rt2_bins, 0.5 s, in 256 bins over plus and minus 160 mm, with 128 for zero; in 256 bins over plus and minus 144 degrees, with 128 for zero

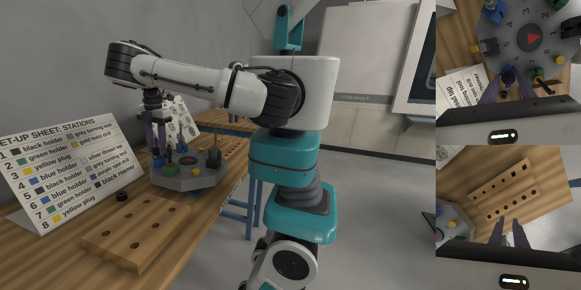R 361 -361 193, 0 0 -100, -58 -81 0, 24. L 508 73 150, 0 0 -100, -100 5 0, 47. Base. Camera -45 691 472, 40 -85 -35, -90 -43 2

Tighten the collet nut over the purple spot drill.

0 128 128 128 128 128 128 207 128 128 128 128 128 140 255 128 128 128
